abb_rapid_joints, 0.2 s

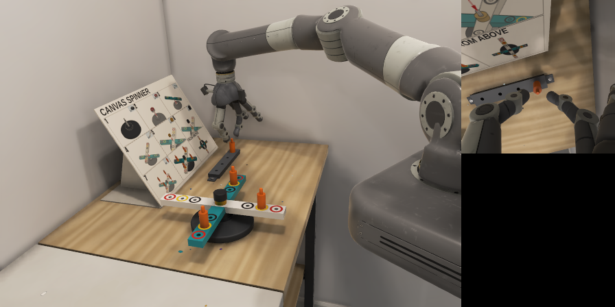R joints 28 75 62 48 146 -96 -61, 801 -104 83, 1 -5 -100, 25 -97 5, 31, tips 0 -28 176, 30 125 157, 0 26 178, -30 125 157. Torso joints 760. Base. Camera -154 606 508, 74 -55 -39, -61 -79 -6
MoveAbsJ [28.4,75.2,62.0,48.3,146.2,-96.2,-61.2], vmax, fine, tool0;
g_MoveTo 31.1;
Set_thumb [0.0,-28.2,175.8];
Set_index [30.3,124.6,157.1];
Set_middle [0.0,26.2,178.1];
Set_ring [-30.3,124.7,156.8];
Set_torso [759.9];
Set_base [0.0,0.0,0.0];

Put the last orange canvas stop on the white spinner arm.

MoveAbsJ [28.3,75.3,62.0,48.1,146.3,-96.3,-61.3], vmax, fine, tool0;
g_MoveTo 31.2;
Set_thumb [0.0,-28.3,175.7];
Set_index [30.3,123.8,157.7];
Set_middle [0.0,26.2,178.0];
Set_ring [-30.3,125.6,156.2];
